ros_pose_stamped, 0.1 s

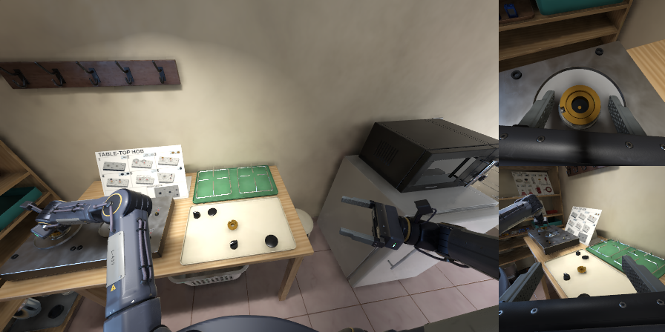R 364 -276 315, 41 90 -12, 91 -41 3, 110. L 434 802 114, 20 71 -68, 96 -28 0, 75. Base. Camera 59 2 727, 79 1 -61, 2 -100 0
right_pose: {position: {x: 0.3638, y: -0.2762, z: 0.3147}, orientation: {x: -0.622, y: -0.414, z: -0.565, w: 0.349}}
right_gripper: {position: 0.1100}
left_pose: {position: {x: 0.4336, y: 0.8022, z: 0.1142}, orientation: {x: -0.732, y: -0.551, z: -0.320, w: 0.242}}
left_gripper: {position: 0.0745}
base: {forward: 0.0000, left: 0.0000, turn_left: 0.000}

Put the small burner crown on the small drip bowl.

right_pose: {position: {x: 0.3636, y: -0.2766, z: 0.3147}, orientation: {x: -0.622, y: -0.414, z: -0.565, w: 0.349}}
left_pose: {position: {x: 0.4395, y: 0.7692, z: 0.1418}, orientation: {x: -0.768, y: -0.501, z: -0.334, w: 0.218}}
